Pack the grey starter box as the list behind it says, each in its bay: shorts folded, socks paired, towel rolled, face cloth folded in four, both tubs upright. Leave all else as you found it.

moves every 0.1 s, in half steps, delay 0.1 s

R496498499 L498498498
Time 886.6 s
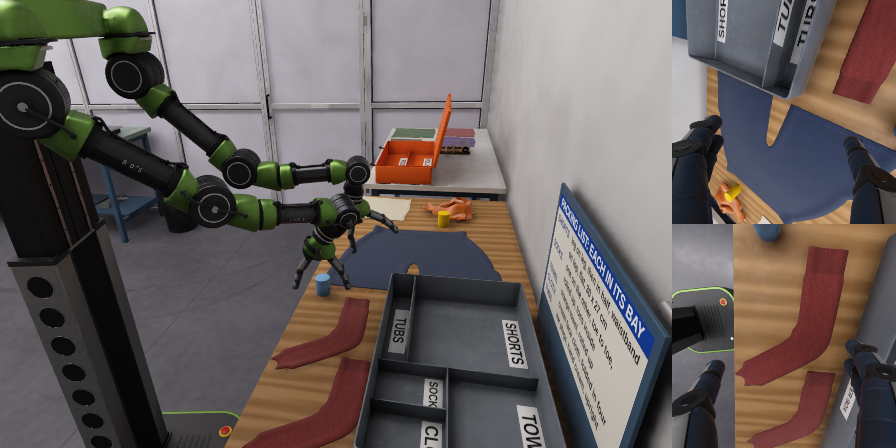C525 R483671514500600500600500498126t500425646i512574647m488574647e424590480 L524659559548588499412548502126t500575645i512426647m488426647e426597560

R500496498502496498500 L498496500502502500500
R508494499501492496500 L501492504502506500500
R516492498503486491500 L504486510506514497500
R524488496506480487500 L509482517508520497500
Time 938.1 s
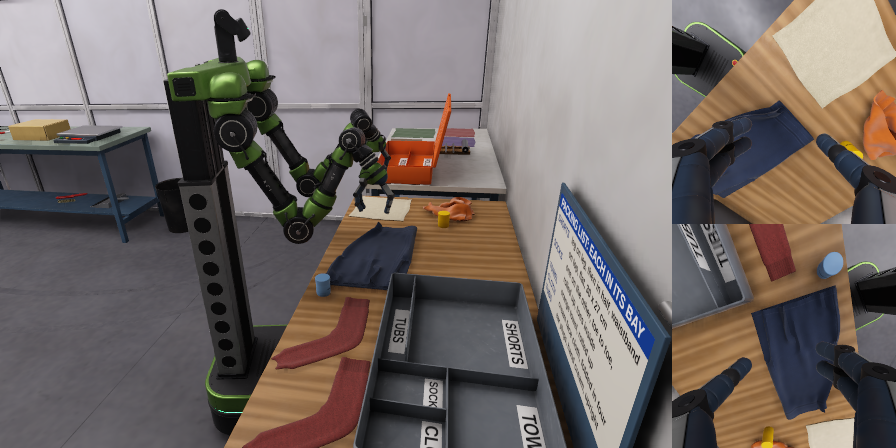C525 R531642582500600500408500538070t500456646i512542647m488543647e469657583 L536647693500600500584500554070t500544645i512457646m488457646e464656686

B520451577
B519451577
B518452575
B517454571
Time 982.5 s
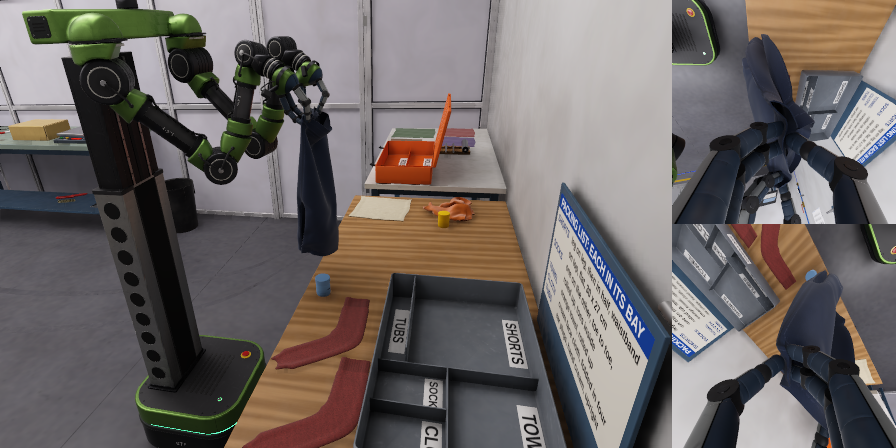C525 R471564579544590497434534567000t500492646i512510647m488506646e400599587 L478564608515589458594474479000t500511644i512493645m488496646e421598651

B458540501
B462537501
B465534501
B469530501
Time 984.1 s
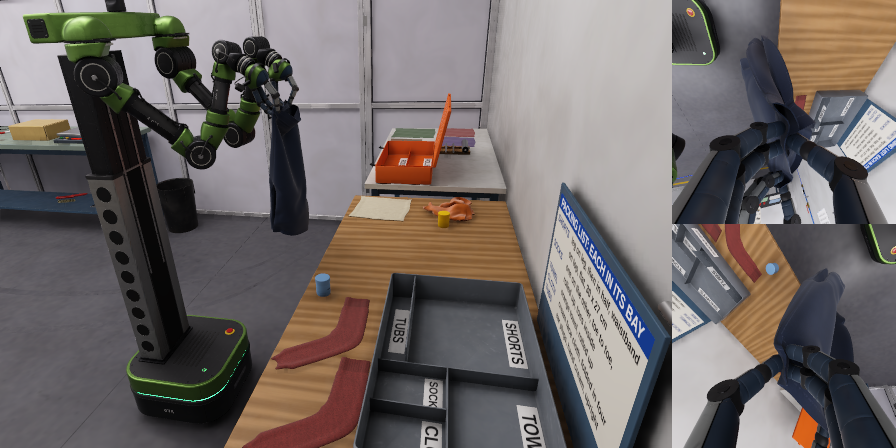C525 R448564616544590498434534567000t500492646i512510647m488506646e378599621 L454564645515590458594474479000t500511644i512493645m488496646e398598686

hold
hold
hold
hold
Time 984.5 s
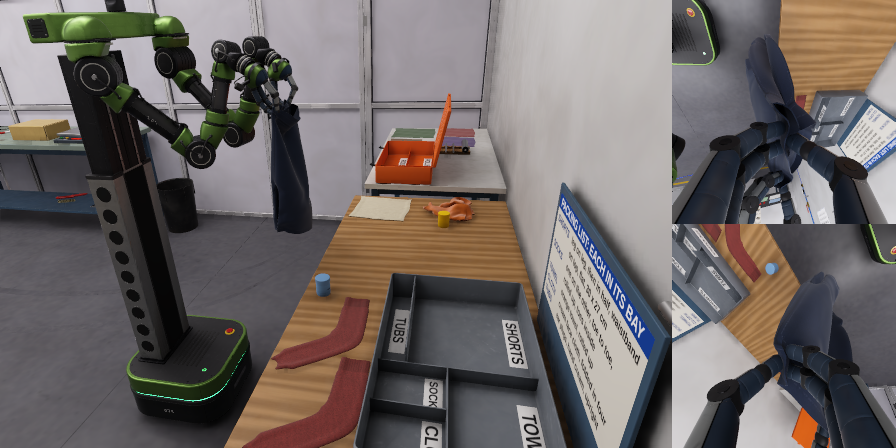C525 R448564617544590498434534567000t500492646i512510647m488506646e378599621 L454564645515590458594474479000t500511644i512493645m488496646e398598686

hold
hold
hold
L496498501
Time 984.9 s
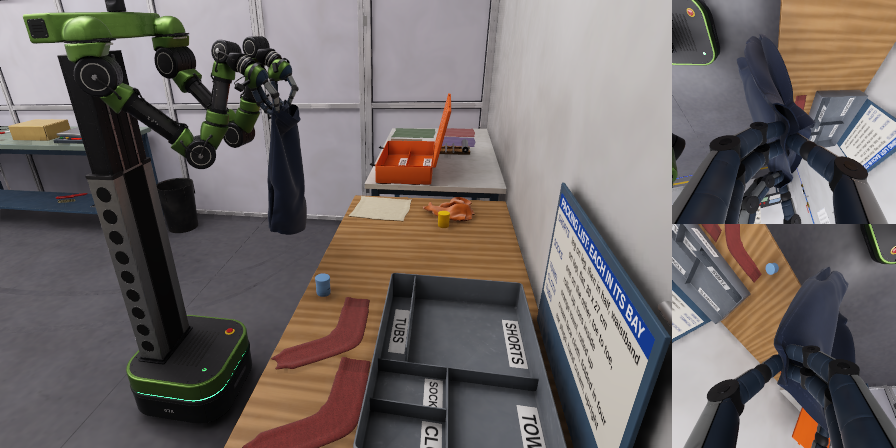C525 R448564617544590498434534567000t500492646i512510647m488506646e378599621 L454564645515590458594474479000t500511644i512493645m488496646e398598686

R498504500 L498504500
R498514498e502514498 L498512500e502514500
R496526499e502526498 L498524500e502526500
R496536499e504538499 L496534501e504538499
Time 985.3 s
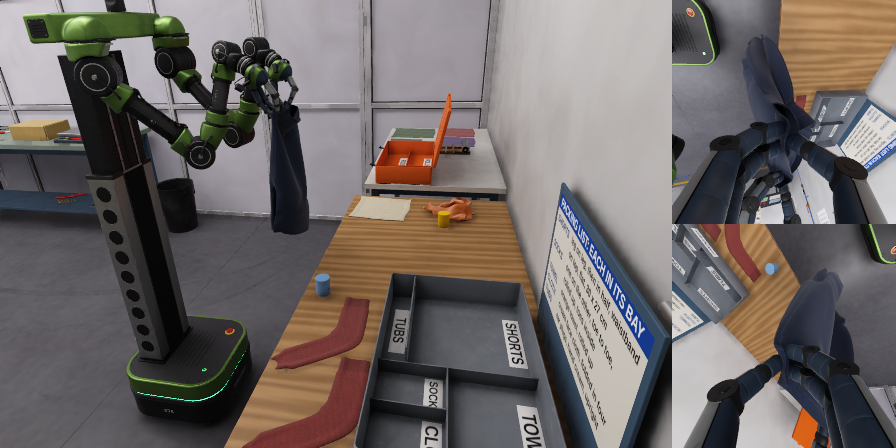C525 R448566617543590498434534567000t500492646i512510647m488506646e377601621 L454566645515590458594474479000t500511644i512493645m488496646e398601686

R498544500e502546498 L496544501e500546500
R498556500e495554497 L496556501e496554503
R496560501e493558497 L496560501e494556503
R496558501e495556497 L496556501e496556503
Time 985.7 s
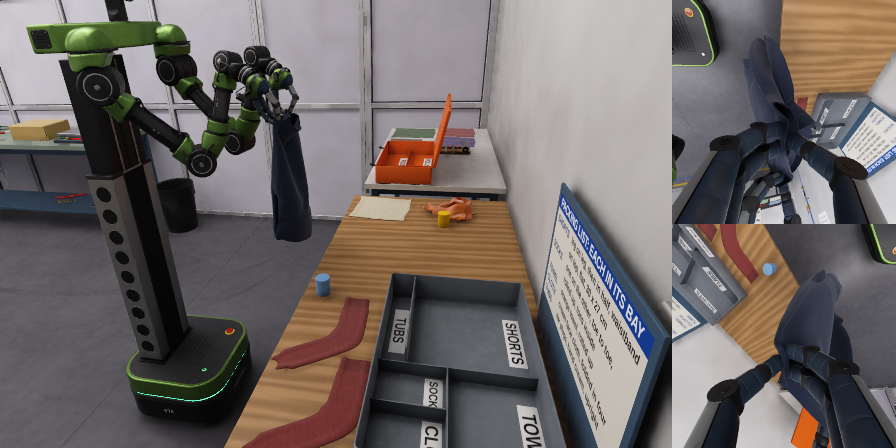C525 R448575617543590498434534567000t500492646i512510647m488506646e377610621 L454575645515590458594474479000t500511644i512493645m488496646e397610686

R496552499e500552498 L498550500e500552502
R496550499e502550498 L498548500e502550500
R498550498e502550498 L498548500e502550500
R498548500e502550500 L498546500e502548500
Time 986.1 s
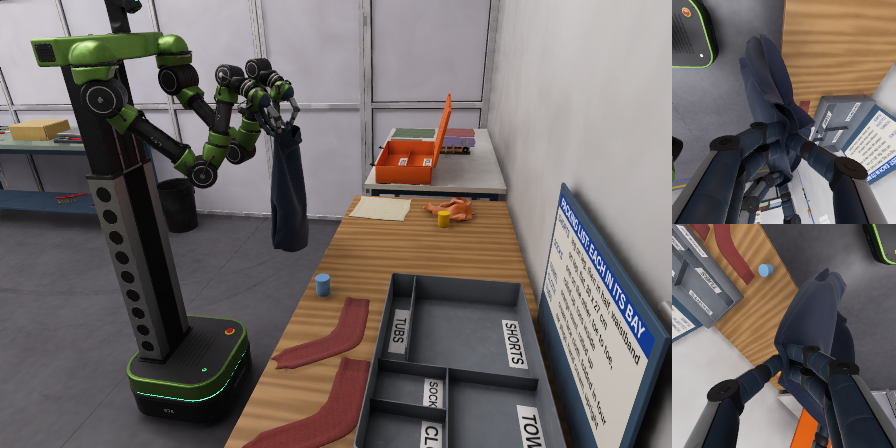C525 R447585617543590498434534567000t500492646i512510647m488506646e376620621 L454585645515590458594474479000t500511644i512493645m488496646e397619686

R498548500e502550498 L496548501e502548500
R496546501e504548499 L496546501e502548500
R496548499e502550498 L496548501e502550500
R496548499e502550498 L496548501e502550500
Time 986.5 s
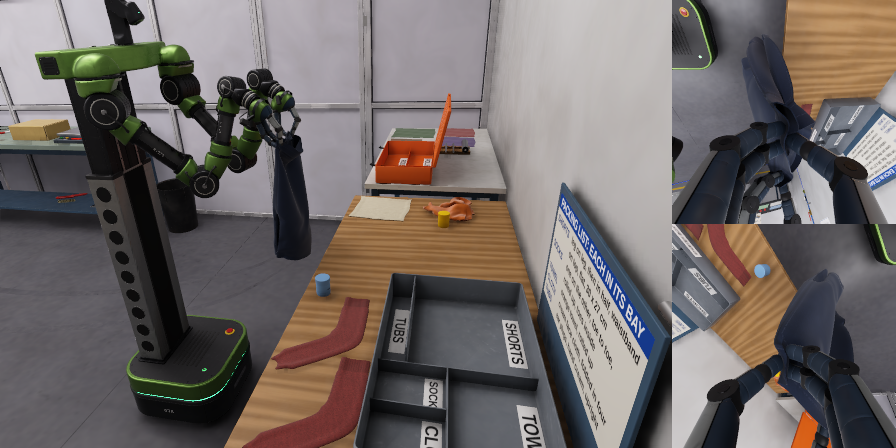C525 R448594617543590498434534567000t500492646i512510647m488506646e376629621 L454594645515590458594474479000t500511644i512493645m488496646e397629686

R496550499e500552498 L498550500e500550500
R498548500e502548500 L498546500e502548500
R498546500e502548500 L498544500e504546499
R498548500e502550498 L496546501e502548500
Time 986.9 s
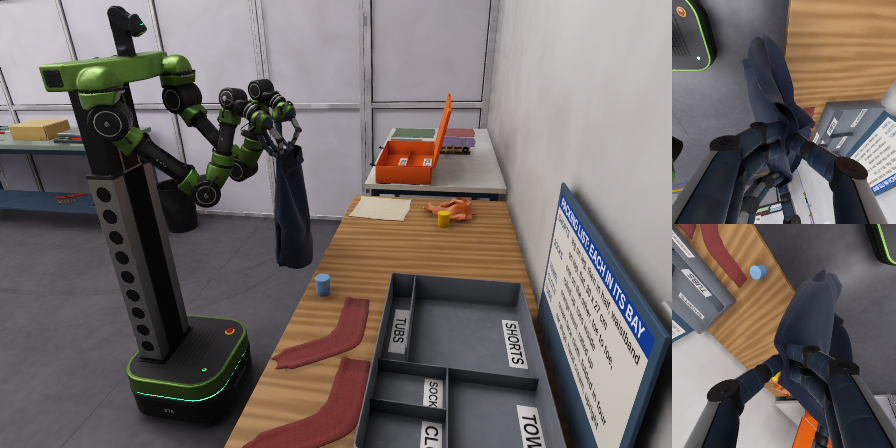C525 R448603617544590498434534567000t500492646i512510647m488506646e376638621 L454603645515590458594474479000t500511644i512493645m488496646e397637686

R496548499e502550498 L496546501e502548500
R496550499e500550498 L496548501e500550500
R496546499e502548498 L498546500e502548500
R498546500e502548500 L498546500e502548500
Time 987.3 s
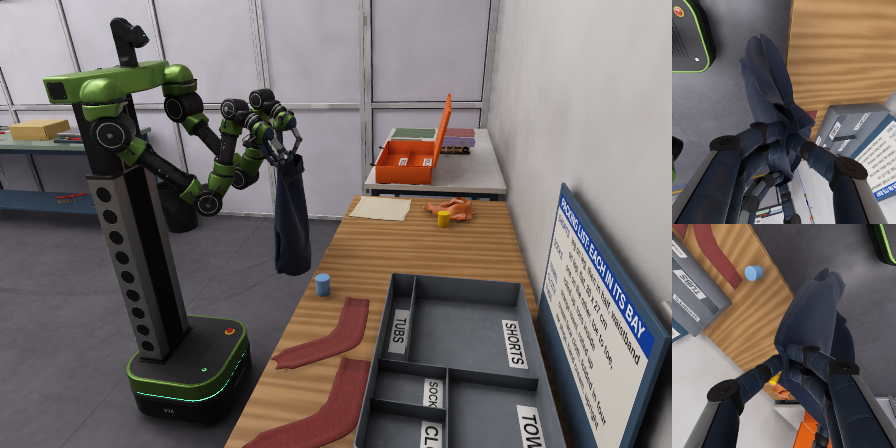C525 R447612617544590498434534567000t500492646i512510647m488506646e376647621 L454612645515590458594474479000t500511644i512493645m488496646e397647686

R498544500e504546499 L498544500e504546499
R498540500e506544501 L496538501e508542499
R496530501e508536501 L496528501e510534496
R496518499e508522501 L496516501e508522499
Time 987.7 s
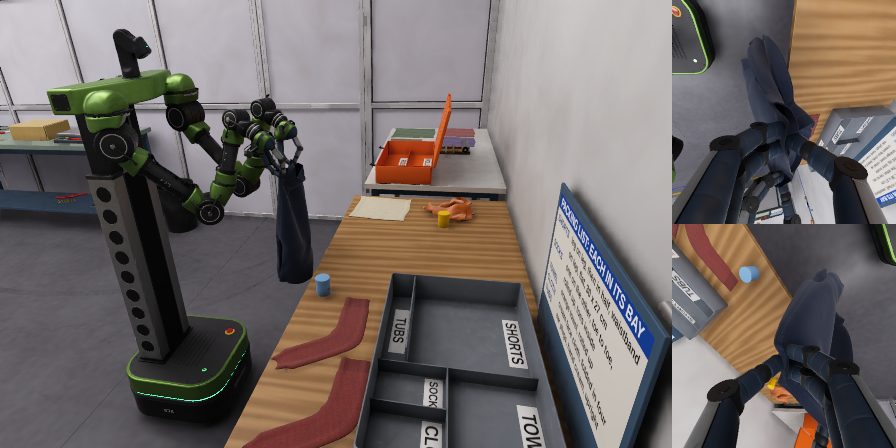C525 R448620617544590498434534567000t500492646i512510647m488506646e377655621 L454620645515590458594474479000t500511644i512493645m488496646e398654686

hold
hold
hold
hold
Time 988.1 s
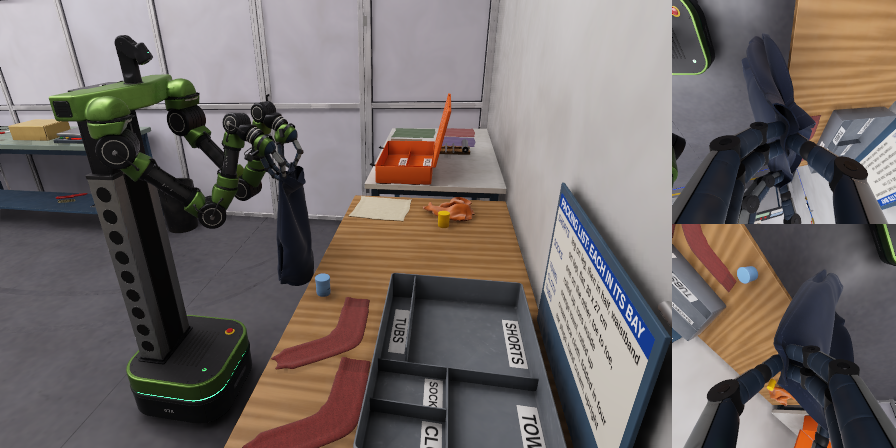C525 R447622617544590498434534567000t500492646i512510647m488506646e378656621 L454622645515590458594474479000t500511644i512493645m488496646e398656686

R498500500
hold
hold
R496512499500500502500 L498512500
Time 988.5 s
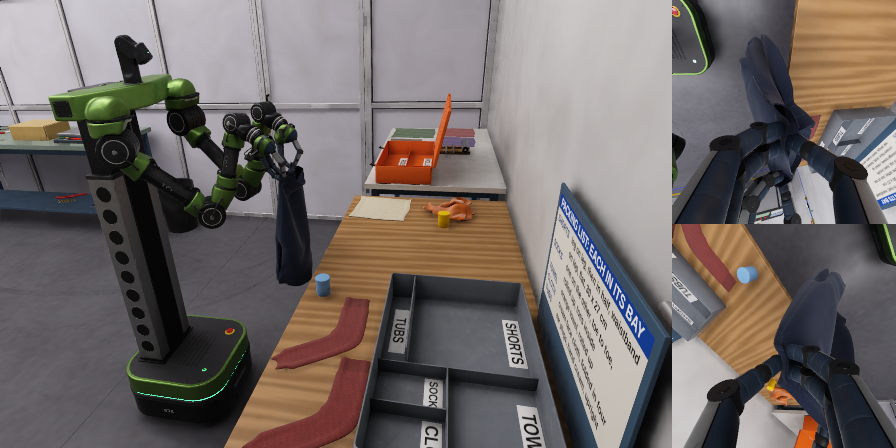C525 R448622617544590498434534567000t500492646i512510647m488506646e378656621 L454622645515590458594474479000t500511644i512493645m488496646e398656686

R496528499 L498528500502500502500
R498548498501500504500 L498548498
R498562498503500506500 L497562496505500503500
R497578496503498508500 L495578497505500503500
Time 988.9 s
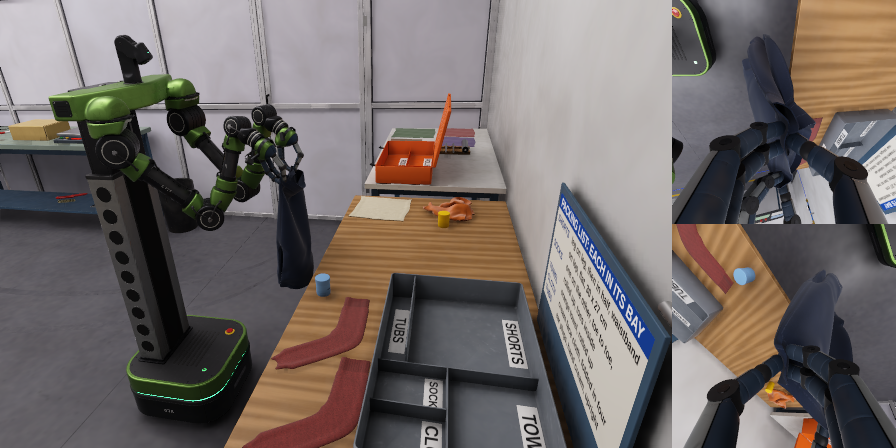C525 R447628617542591498433532567000t500492646i512510647m488506646e374660620 L454628645514590459595475479000t500511644i512493645m488496646e394660687

R495588497504498510500 L497586496507500503500
R495592497504498510500 L498592498507500503500
R495592497504500510500 L498592498505500505500
R497594496502500510500 L496594499505500505500
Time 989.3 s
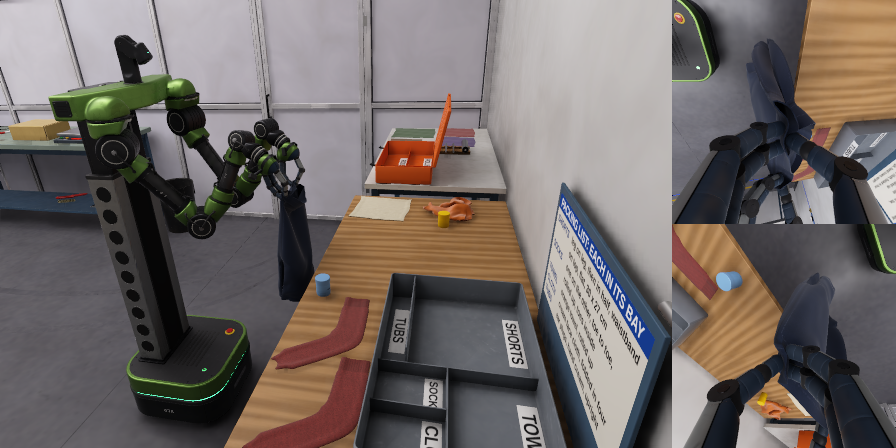C525 R447643616536593501431527567000t500492646i512510647m488506646e365667616 L454643644512592463595479478000t500511644i512493645m488496646e384667691

R498594498502500510500 L497594496505500505500
R500594498504498510500 L499594496507498503500
R504594497504498510500 L504592497507498503500
R507594495503498508500 L506592497509500503500
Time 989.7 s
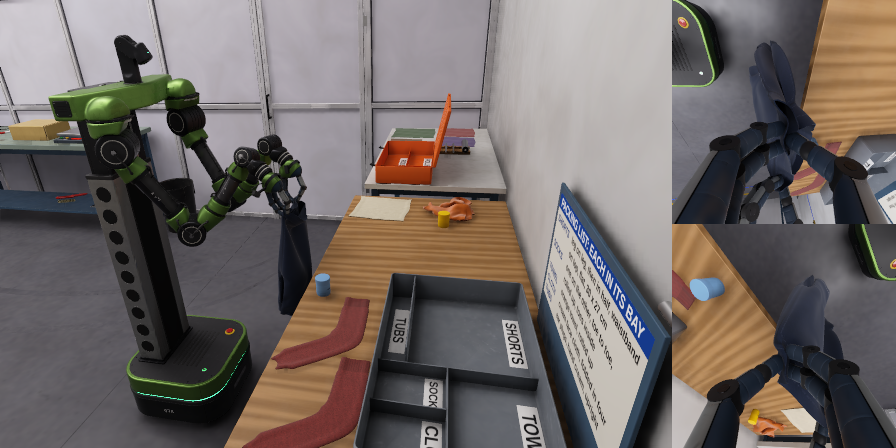C525 R447661616530595502429521567000t500492646i512510647m488506646e356672613 L454661644509594466596483478000t500511644i512493645m488496646e376672694

R509592495501496508500 L510592496509500503500
R512592496503496508500 L512592496509498503500
R512592496504496510500 L512592496507498503500
R514592496504496510500 L514590498507498503500
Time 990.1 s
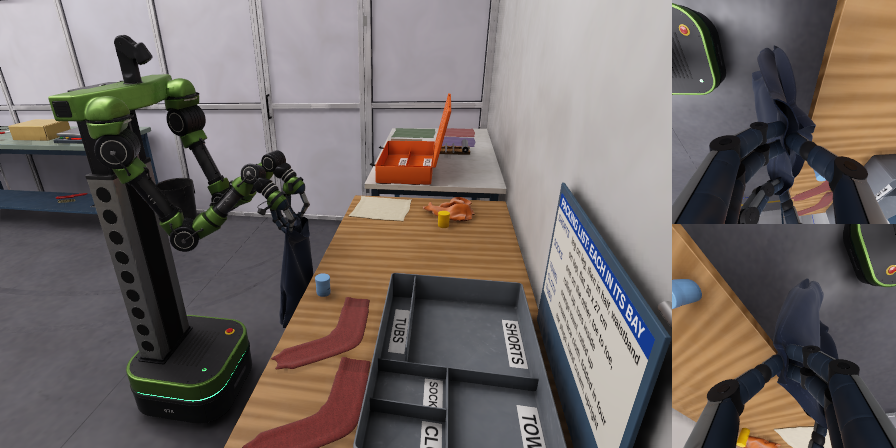C525 R449678615525597505426516566000t500492646i512510647m488506646e351675611 L456678643507595471596486477000t500511644i512493645m488496646e370675696

R517590495501496508500 L517588495509500503500
R533582491501496506500 L531580493
R547572489501496504500 L549570488506500501500
R560554484500496502500 L561554486504498499500
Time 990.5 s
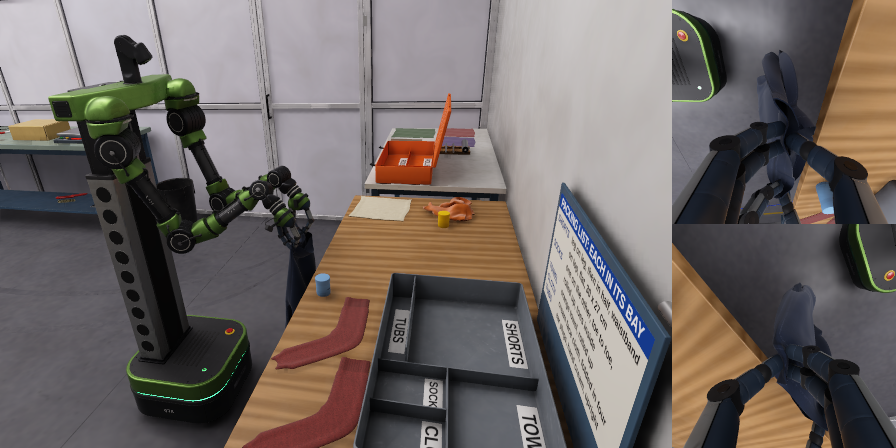C525 R454694614520598506424511564000t500492645i512510647m488506646e351675610 L460694642505597475597489477000t500511644i512493645m488496646e371675696

R562540484500496500500 L563540486504498499500
R554526485500496500500 L553526488
R541516490500496498500 L539518492
R523506494 L521508495
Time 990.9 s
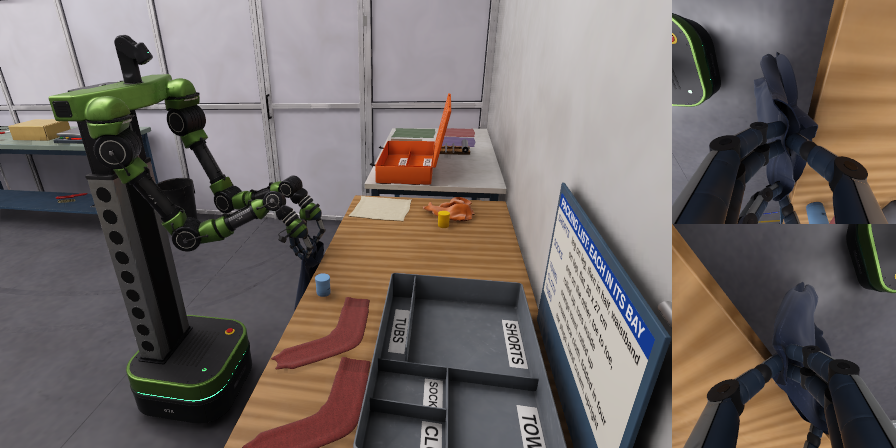C525 R465702612518598507422510562000t500492645i512510647m488506646e358671609 L471701640504597478597491477000t500511644i512493645m488496646e377671693

hold
R500498500 L500498500
hold
hold
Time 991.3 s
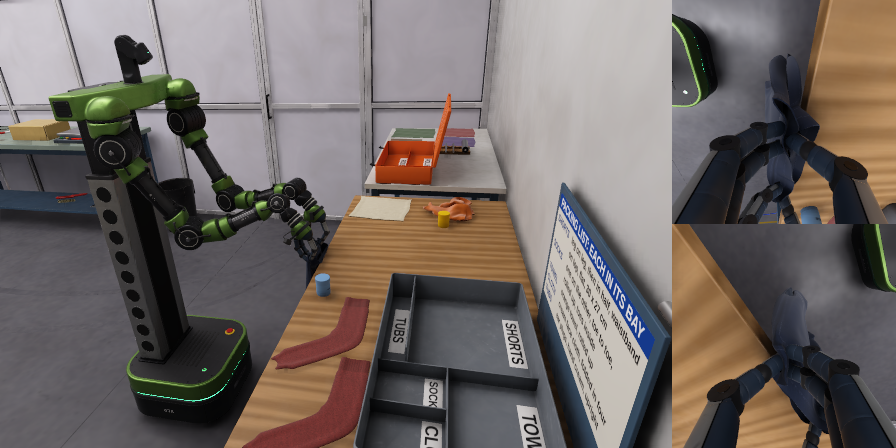C525 R467702611519598507422510561000t500492645i512510647m488506646e359671609 L473702639505597477597490478000t500511644i512493645m488496646e378671693

hold
hold
hold
hold
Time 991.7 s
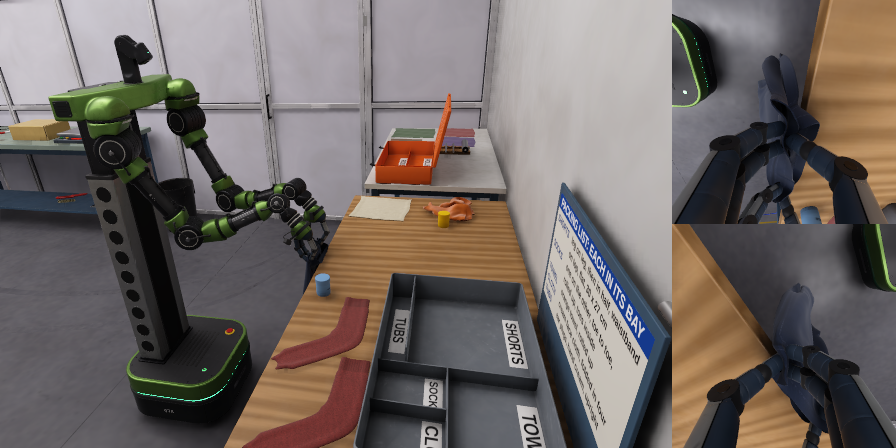C525 R467702611519598507422511561000t500492645i512510647m488506646e359671609 L473702639505597477597490478000t500511644i512493645m488496646e378671693

hold
hold
hold
hold
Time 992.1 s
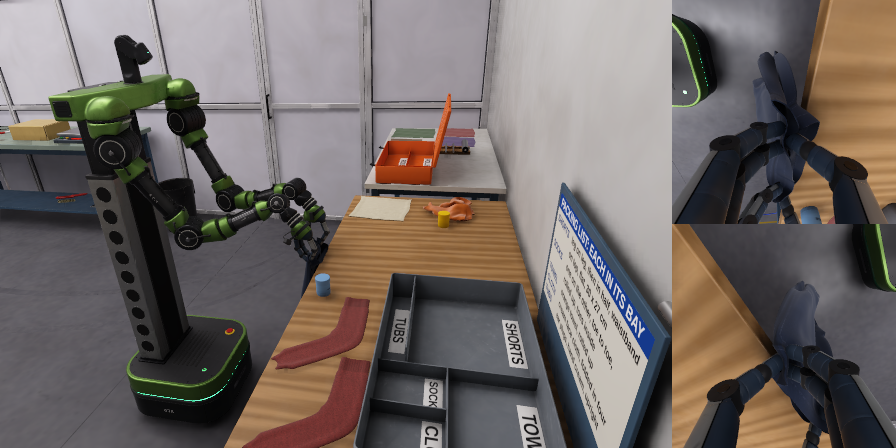C525 R467702611519598507422511561000t500492645i512510647m488506646e359671609 L473702639505597477597490478000t500511644i512493645m488496646e378671693

hold
hold
hold
hold
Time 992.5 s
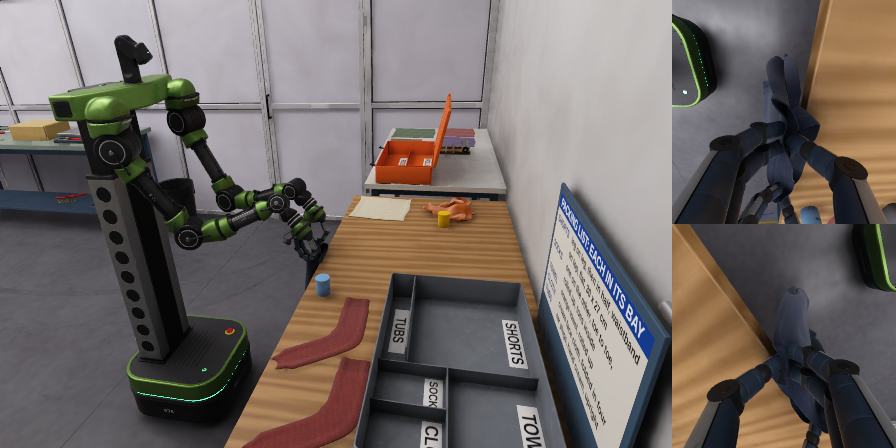C525 R467702611519598507422511561000t500492645i512510647m488506646e359671609 L473702639505597477597490478000t500511644i512493645m488496646e378671693

hold
hold
hold
hold
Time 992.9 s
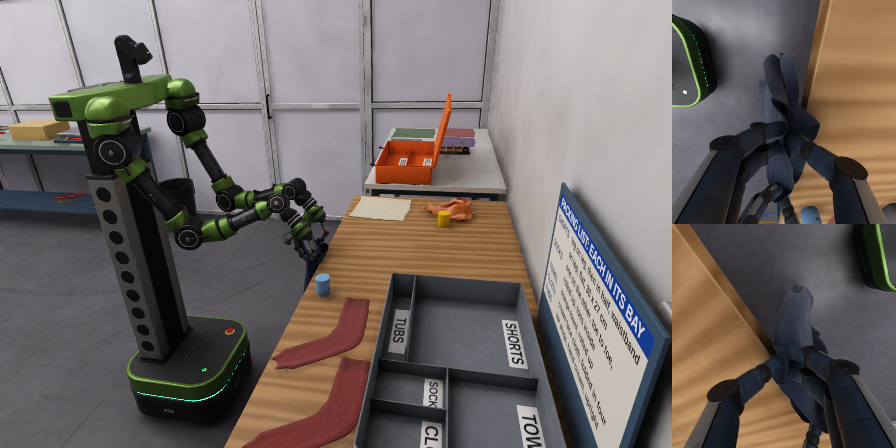C525 R467702611519598507422511561000t500492645i512510647m488506646e359671609 L473702639505597477597490478000t500511644i512493645m488496646e378671693

hold
hold
hold
hold
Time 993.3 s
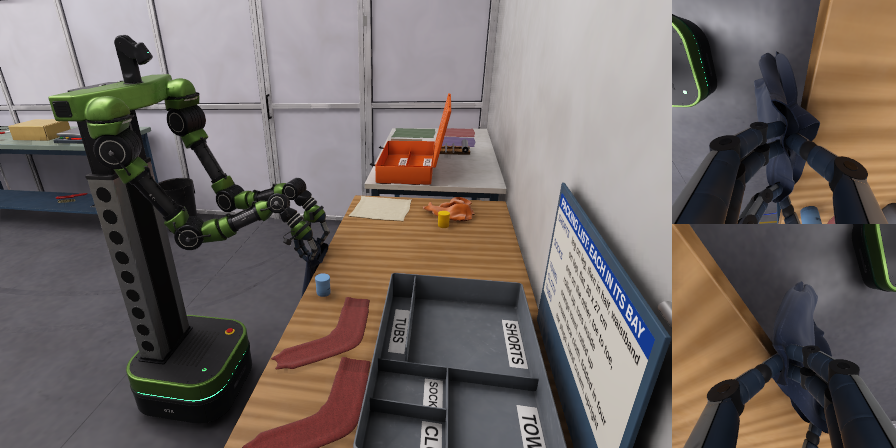C525 R467702611519598507422511561000t500492645i512510647m488506646e359671609 L473702639505597477597490478000t500511644i512493645m488496646e378671693

hold
hold
hold
hold
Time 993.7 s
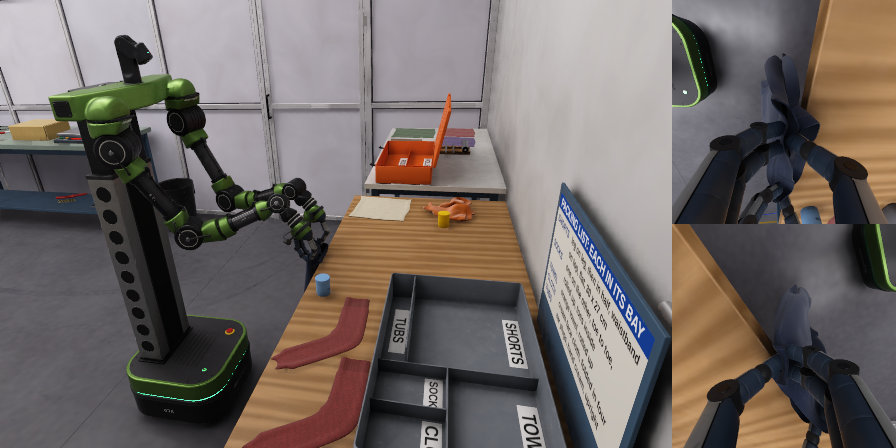C525 R467702611519598507422511561000t500492645i512510647m488506646e359671609 L473702639505597477597490478000t500511644i512493645m488496646e378671693

hold
hold
hold
hold
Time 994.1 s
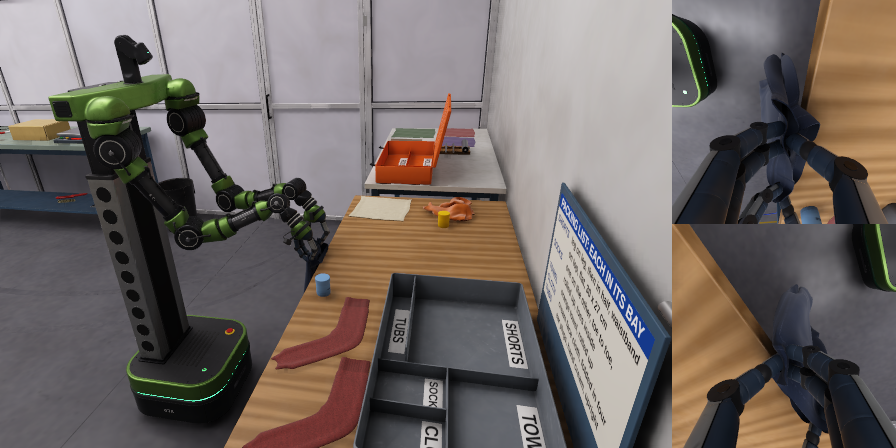C525 R467702611519598507422511561000t500492645i512510647m488506646e359671609 L473702639505597477597490478000t500511644i512493645m488496646e378671693

hold
hold
hold
hold
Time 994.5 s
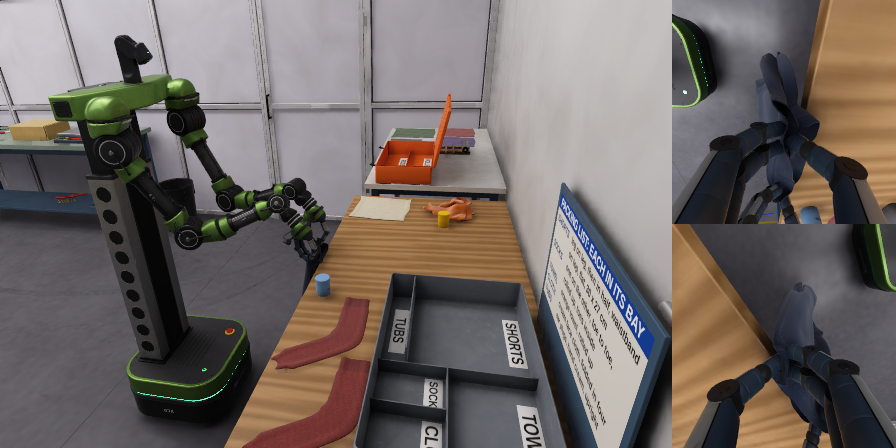C525 R467702611519598507422511561000t500492645i512510647m488506646e359671609 L473702639505597477597490478000t500511644i512493645m488496646e378671693

hold
hold
hold
hold
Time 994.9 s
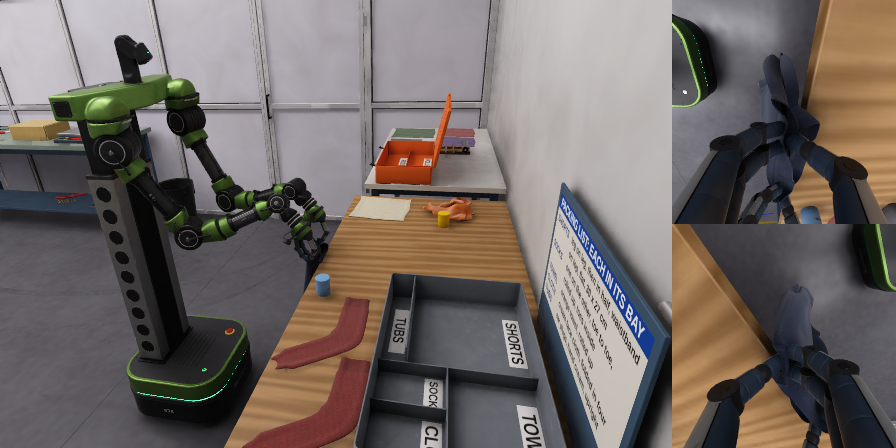C525 R467702611519598507422511561000t500492645i512510647m488506646e359671609 L473702639505597477597490478000t500511644i512493645m488496646e378671693

hold
hold
hold
hold
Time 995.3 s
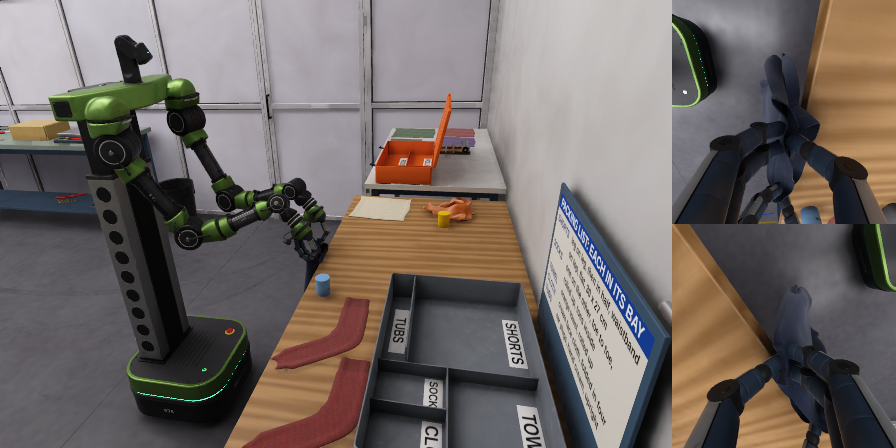C525 R467702611519598507422511561000t500492645i512510647m488506646e359671609 L473702639505597477597490478000t500511644i512493645m488496646e378671693

hold
hold
hold
hold
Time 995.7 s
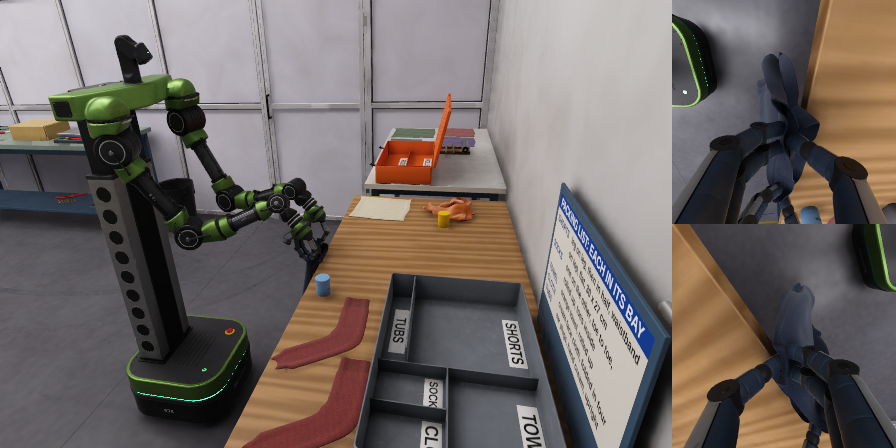C525 R467702611519598507422511561000t500492645i512510647m488506646e359671609 L473702639505597477597490478000t500511644i512493645m488496646e378671693

hold
hold
hold
hold
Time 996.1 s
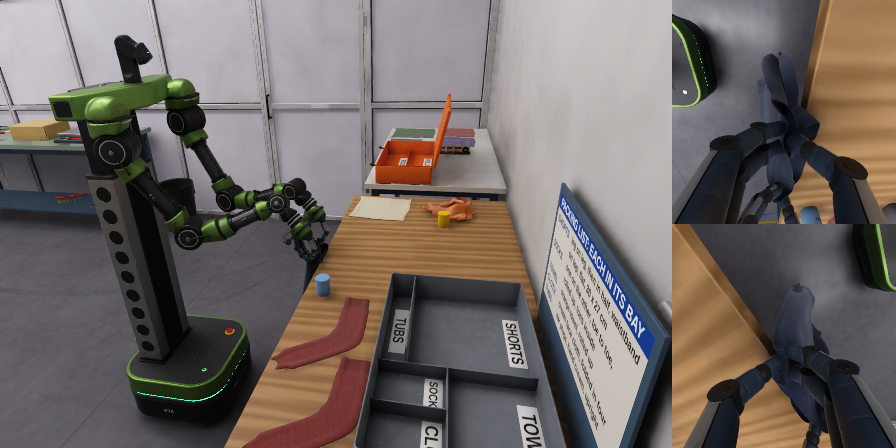C525 R467702611519598507422511561000t500492645i512510647m488506646e359671609 L473702639505597477597490478000t500511644i512493645m488496646e378671693

hold
hold
hold
hold
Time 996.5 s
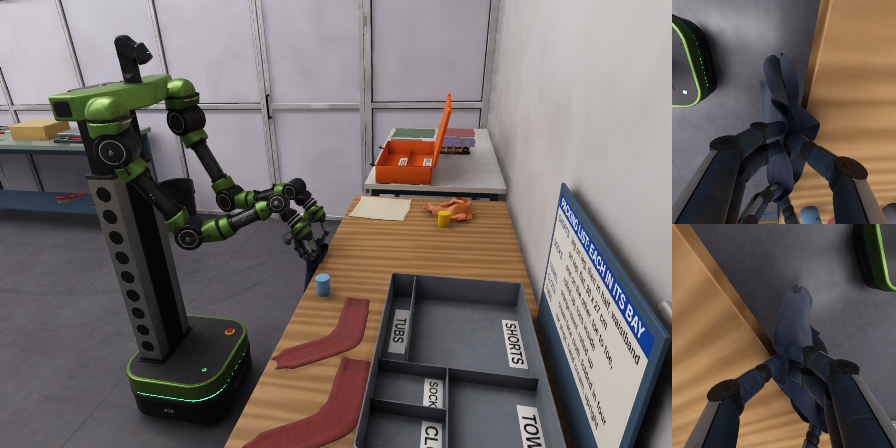C525 R467702611519598507422511561000t500492645i512510647m488506646e359671609 L473702639505597477597490478000t500511644i512493645m488496646e378671693

hold
hold
hold
hold
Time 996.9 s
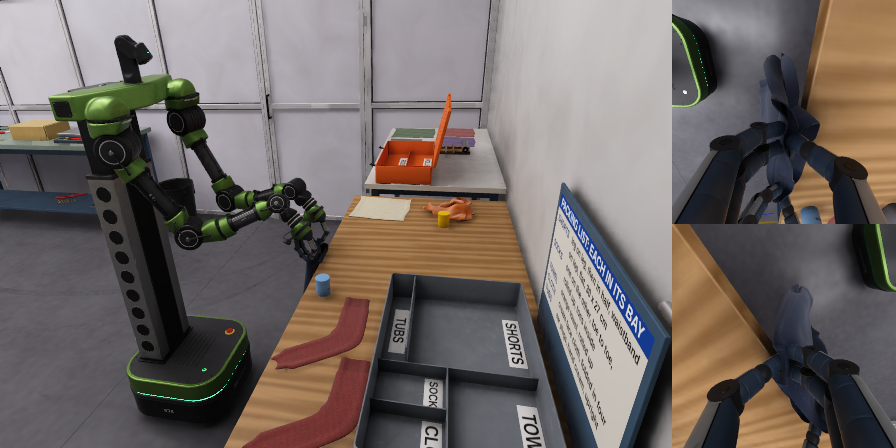C525 R467702611519598507422511561000t500492645i512510647m488506646e359671609 L473702639505597477597490478000t500511644i512493645m488496646e378671693

hold
hold
hold
hold
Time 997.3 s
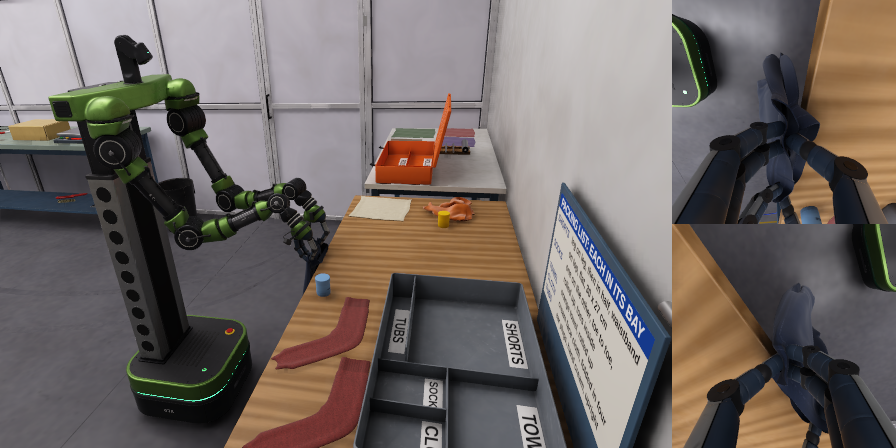C525 R467702611519598507422511561000t500492645i512510647m488506646e359671609 L473702639505597477597490478000t500511644i512493645m488496646e378671693

hold
hold
hold
hold
hold
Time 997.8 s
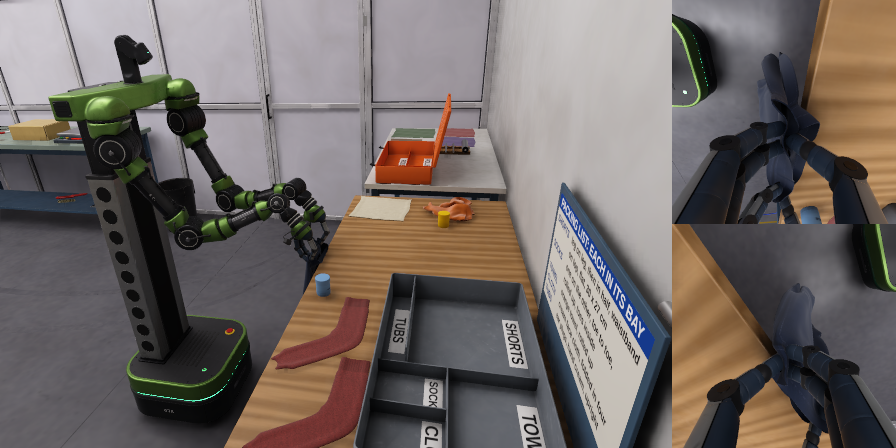C525 R467702611519598507422511561000t500492645i512510647m488506646e359671609 L473702639505597477597490478000t500511644i512493645m488496646e378671693

hold
hold
hold
hold
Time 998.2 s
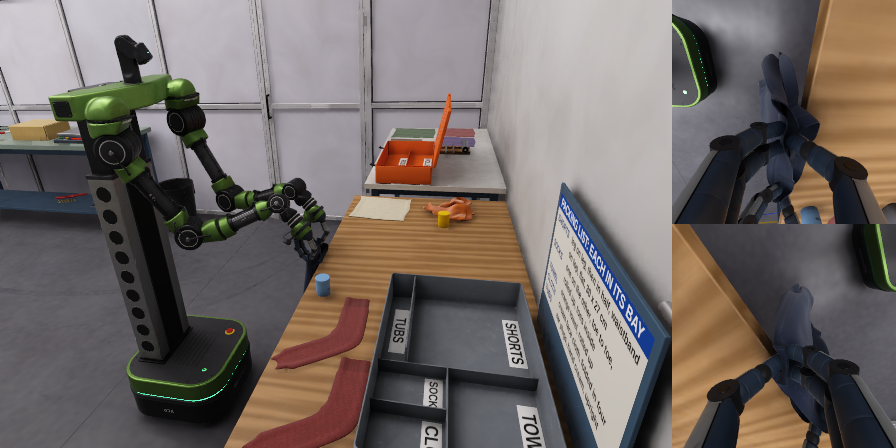C525 R467702611519598507422511561000t500492645i512510647m488506646e359671609 L473702639505597477597490478000t500511644i512493645m488496646e378671693

hold
hold
hold
hold
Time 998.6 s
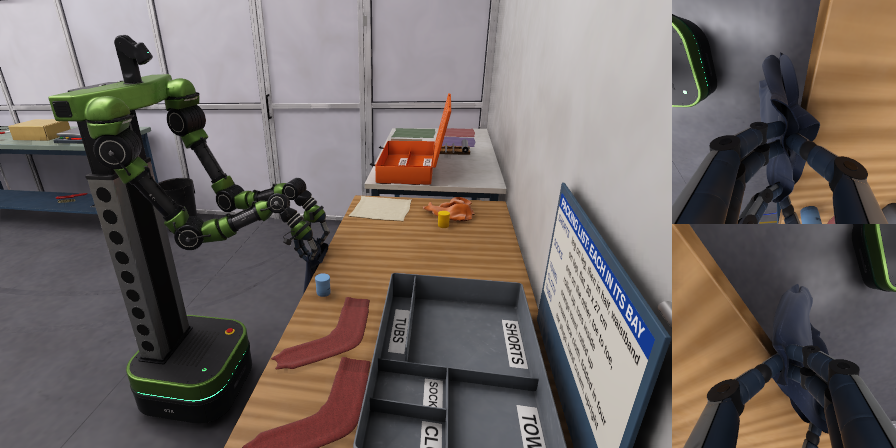C525 R467702611519598507422511561000t500492645i512510647m488506646e359671609 L473702639505597477597490478000t500511644i512493645m488496646e378671693

hold
hold
hold
hold
hold
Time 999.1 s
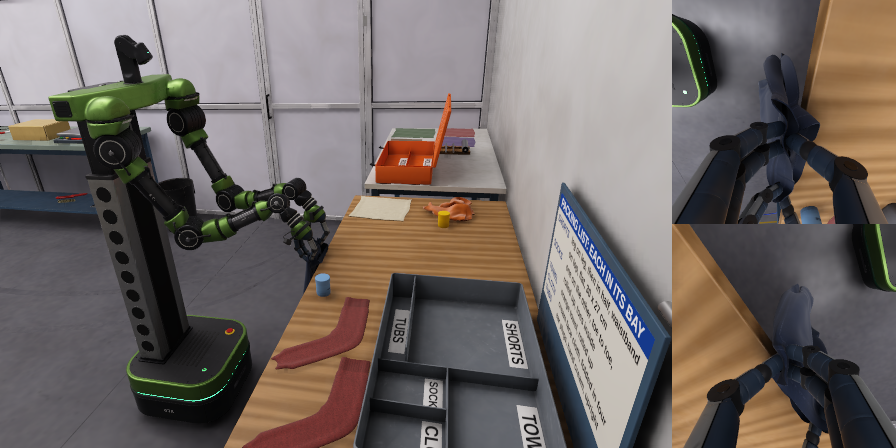C525 R467702611519598507422511561000t500492645i512510647m488506646e359671609 L473702639505597477597490478000t500511644i512493645m488496646e378671693

hold
hold
hold
hold
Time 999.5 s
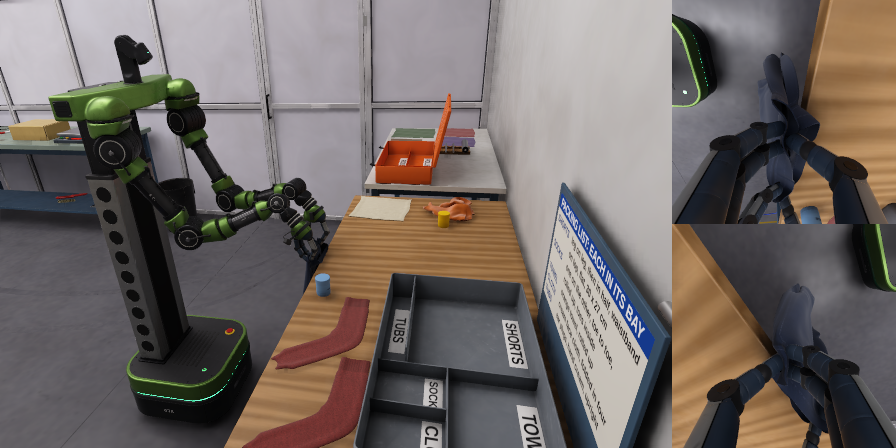C525 R467702611519598507422511561000t500492645i512510647m488506646e359671609 L473702639505597477597490478000t500511644i512493645m488496646e378671693

hold
hold
hold
hold
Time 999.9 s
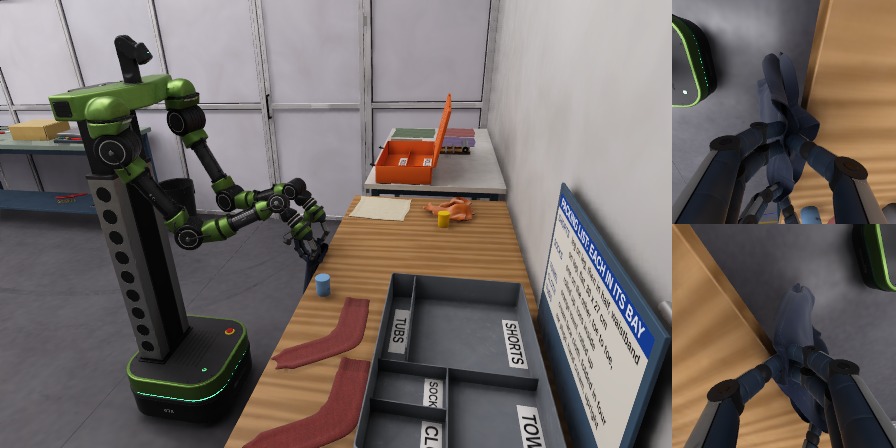C525 R467702611519598507422511561000t500492645i512510647m488506646e359671609 L473702639505597477597490478000t500511644i512493645m488496646e378671693

hold
hold
hold
hold
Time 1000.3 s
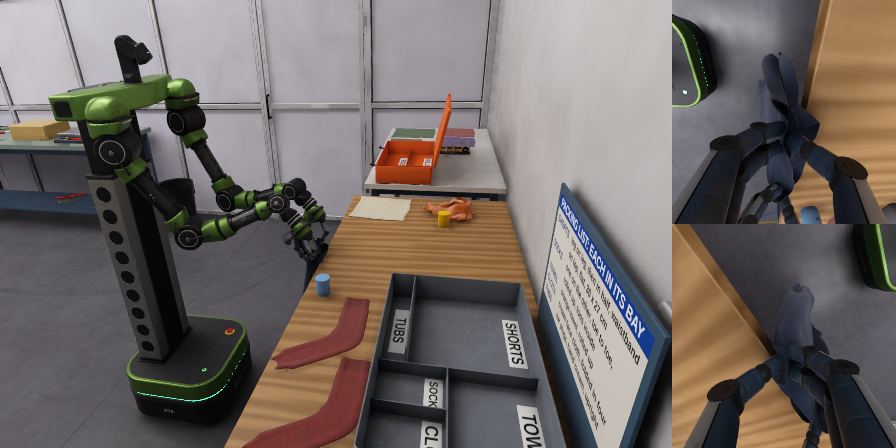C525 R467702611519598507422511561000t500492645i512510647m488506646e359671609 L473702639505597477597490478000t500511644i512493645m488496646e378671693

hold
hold
R504496497 L504494499
R510494496 L512492498
